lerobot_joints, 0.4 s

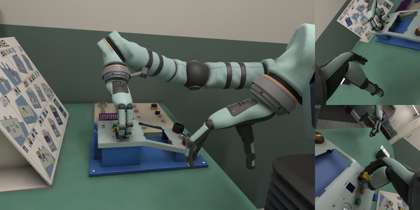R joints 97 33 -41 51 133 -108 -26, 660 -51 75, 1 3 -100, -13 99 2, 17, tips 12 25 104, 20 55 105, 5 55 105. L joints 120 76 -83 132 97 -87 105, 503 133 103, 0 -1 -100, -99 15 0, 81, tips 13 10 103, 17 -88 105, 3 -88 105. Torso joints 103. Base. Camera 661 447 294, -15 -94 -29, -99 13 7
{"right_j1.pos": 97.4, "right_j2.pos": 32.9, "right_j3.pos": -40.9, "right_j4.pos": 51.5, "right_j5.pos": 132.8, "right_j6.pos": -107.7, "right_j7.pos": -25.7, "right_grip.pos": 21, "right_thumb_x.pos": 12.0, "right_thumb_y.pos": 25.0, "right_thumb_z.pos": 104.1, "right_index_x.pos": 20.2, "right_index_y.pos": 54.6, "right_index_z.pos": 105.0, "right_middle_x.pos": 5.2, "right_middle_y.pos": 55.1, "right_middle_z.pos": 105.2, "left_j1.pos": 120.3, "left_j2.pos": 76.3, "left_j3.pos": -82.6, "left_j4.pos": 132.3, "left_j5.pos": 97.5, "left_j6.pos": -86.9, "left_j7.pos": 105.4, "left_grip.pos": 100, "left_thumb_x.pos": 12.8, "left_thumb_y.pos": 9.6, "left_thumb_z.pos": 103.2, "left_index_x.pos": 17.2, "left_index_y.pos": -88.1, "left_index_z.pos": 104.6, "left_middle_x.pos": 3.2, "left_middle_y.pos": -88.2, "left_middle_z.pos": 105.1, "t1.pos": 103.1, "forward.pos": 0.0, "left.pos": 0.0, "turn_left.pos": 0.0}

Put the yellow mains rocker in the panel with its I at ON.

{"right_j1.pos": 97.4, "right_j2.pos": 32.9, "right_j3.pos": -40.9, "right_j4.pos": 51.4, "right_j5.pos": 132.8, "right_j6.pos": -107.8, "right_j7.pos": -25.8, "right_grip.pos": 28, "right_thumb_x.pos": 12.0, "right_thumb_y.pos": 21.6, "right_thumb_z.pos": 104.4, "right_index_x.pos": 20.3, "right_index_y.pos": 57.7, "right_index_z.pos": 105.3, "right_middle_x.pos": 5.4, "right_middle_y.pos": 57.3, "right_middle_z.pos": 105.2, "left_j1.pos": 120.3, "left_j2.pos": 76.3, "left_j3.pos": -82.6, "left_j4.pos": 132.3, "left_j5.pos": 97.5, "left_j6.pos": -86.9, "left_j7.pos": 105.4, "left_grip.pos": 100, "left_thumb_x.pos": 12.6, "left_thumb_y.pos": 10.4, "left_thumb_z.pos": 103.1, "left_index_x.pos": 17.3, "left_index_y.pos": -88.1, "left_index_z.pos": 104.6, "left_middle_x.pos": 3.3, "left_middle_y.pos": -88.3, "left_middle_z.pos": 104.9, "t1.pos": 103.1, "forward.pos": 0.0, "left.pos": 0.0, "turn_left.pos": 0.0}
